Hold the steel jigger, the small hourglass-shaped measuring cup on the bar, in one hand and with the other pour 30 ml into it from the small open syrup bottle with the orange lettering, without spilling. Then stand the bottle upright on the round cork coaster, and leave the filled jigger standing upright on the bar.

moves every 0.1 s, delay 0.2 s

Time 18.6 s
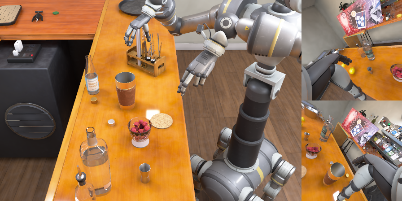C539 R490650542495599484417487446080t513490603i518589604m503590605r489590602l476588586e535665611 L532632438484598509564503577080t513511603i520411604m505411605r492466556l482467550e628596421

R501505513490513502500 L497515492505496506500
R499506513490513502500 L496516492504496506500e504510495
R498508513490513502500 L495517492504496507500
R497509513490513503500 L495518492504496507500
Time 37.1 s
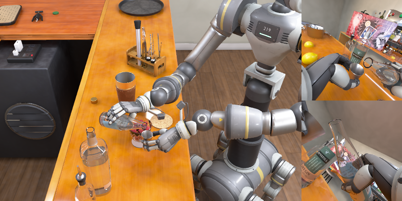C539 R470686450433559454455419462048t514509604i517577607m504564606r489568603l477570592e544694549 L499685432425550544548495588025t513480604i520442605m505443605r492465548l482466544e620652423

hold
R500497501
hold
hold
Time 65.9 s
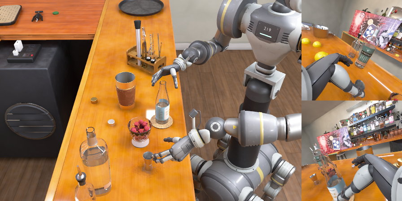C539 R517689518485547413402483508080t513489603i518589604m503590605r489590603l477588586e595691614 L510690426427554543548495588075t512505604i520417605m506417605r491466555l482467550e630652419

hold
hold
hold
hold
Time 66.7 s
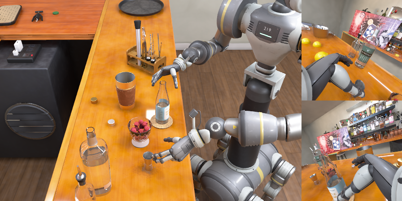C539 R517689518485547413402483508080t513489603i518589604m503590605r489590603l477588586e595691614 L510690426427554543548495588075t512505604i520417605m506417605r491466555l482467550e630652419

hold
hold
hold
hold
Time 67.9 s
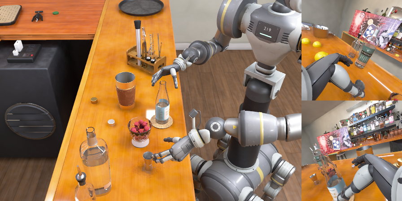C539 R517689518485547413402483508080t513489603i518589604m503590605r489590603l477588586e595691614 L510690426427554543548495588075t512505604i520417605m506417605r491466555l482467550e630652419

hold
hold
hold
hold
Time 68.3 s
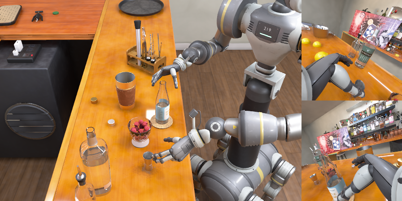C539 R517689518485547413402483508080t513489603i518589604m503590605r489590603l477588586e595691614 L510690426427554543548495588075t512505604i520417605m506417605r491466555l482467550e630652419

hold
hold
hold
hold
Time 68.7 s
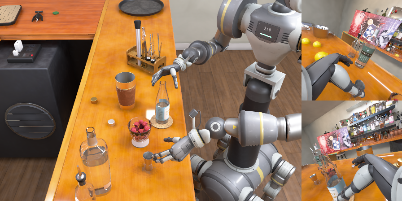C539 R517689518485547413402483508080t513489603i518589604m503590605r489590603l477588586e595691614 L510690426427554543548495588075t512505604i520417605m506417605r491466555l482467550e630652419

hold
hold
hold
hold
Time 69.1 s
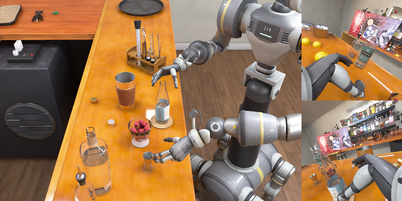C539 R517689518485547413402483508080t513489603i518589604m503590605r489590603l477588586e595691614 L510690426427554543548495588075t512505604i520417605m506417605r491466555l482467550e630652419

hold
hold
hold
hold
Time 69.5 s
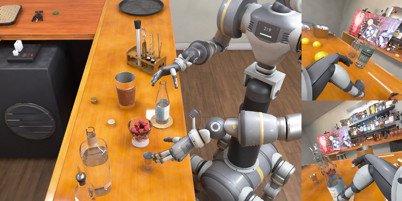C539 R517689518485547413402483508080t513489603i518589604m503590605r489590603l477588586e595691614 L510690426427554543548495588075t512505604i520417605m506417605r491466555l482467550e630652419

hold
hold
hold
hold
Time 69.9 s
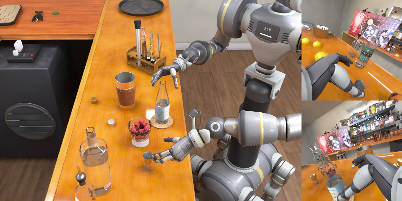C539 R517689518485547413402483508080t513489603i518589604m503590605r489590603l477588586e595691614 L510690426427554543548495588075t512505604i520417605m506417605r491466555l482467550e630652419

hold
hold
hold
hold
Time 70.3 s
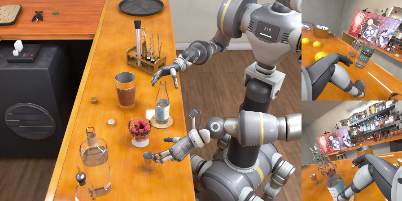C539 R517689518485547413402483508080t513489603i518589604m503590605r489590603l477588586e595691614 L510690426427554543548495588075t512505604i520417605m506417605r491466555l482467550e630652419

hold
hold
hold
hold
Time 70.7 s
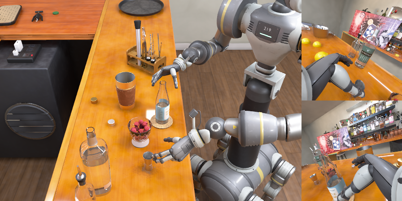C539 R517689518485547413402483508080t513489603i518589604m503590605r489590603l477588586e595691614 L510690426427554543548495588075t512505604i520417605m506417605r491466555l482467550e630652419

hold
hold
hold
hold
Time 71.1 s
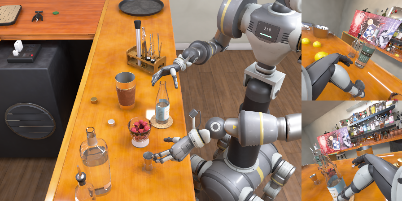C539 R517689518485547413402483508080t513489603i518589604m503590605r489590603l477588586e595691614 L510690426427554543548495588075t512505604i520417605m506417605r491466555l482467550e630652419

hold
hold
hold
hold
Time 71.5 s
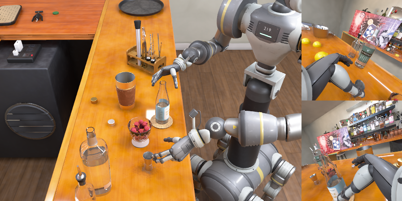C539 R517689518485547413402483508080t513489603i518589604m503590605r489590603l477588586e595691614 L510690426427554543548495588075t512505604i520417605m506417605r491466555l482467550e630652419

done
